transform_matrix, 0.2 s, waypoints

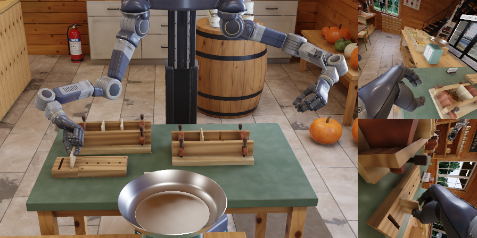R 581 -422 74, 74 1 -67, -1 100 0, 0, tips 15 39 124, 16 57 125, 7 44 72, -10 41 65, -21 39 59. L 479 420 212, -1 -78 -62, -100 0 1, 31, tips 15 -24 125, 24 -69 125, 6 -70 125, -10 -40 66, -21 -40 59. Base. Camera 2015 -79 895, -90 3 -43, 3 100 0
right matrix: -0.669 -0.008 0.743 0.581 -0.005 1.000 0.006 -0.422 -0.743 0.001 -0.669 0.074; gripper: 0.000; thumb: 0.015 0.039 0.124; index: 0.016 0.057 0.125; middle: 0.007 0.044 0.072; ring: -0.010 0.041 0.065; little: -0.021 0.039 0.059
left matrix: 0.002 -1.000 -0.007 0.479 -0.620 0.005 -0.784 0.420 0.784 0.006 -0.620 0.212; gripper: 0.031; thumb: 0.015 -0.024 0.125; index: 0.024 -0.069 0.125; middle: 0.006 -0.070 0.125; ring: -0.010 -0.040 0.066; little: -0.021 -0.040 0.059
base: 0.000 0.000 0.000

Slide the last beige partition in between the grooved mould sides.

right matrix: -0.668 -0.008 0.744 0.581 -0.006 1.000 0.006 -0.420 -0.744 0.000 -0.668 0.094; gripper: 0.001; thumb: 0.015 0.046 0.123; index: 0.017 0.050 0.123; middle: 0.007 0.044 0.069; ring: -0.010 0.041 0.062; little: -0.021 0.039 0.056
left matrix: 0.002 -1.000 -0.007 0.479 -0.620 0.005 -0.785 0.420 0.785 0.006 -0.620 0.212; index: 0.023 -0.070 0.125; middle: 0.007 -0.070 0.125
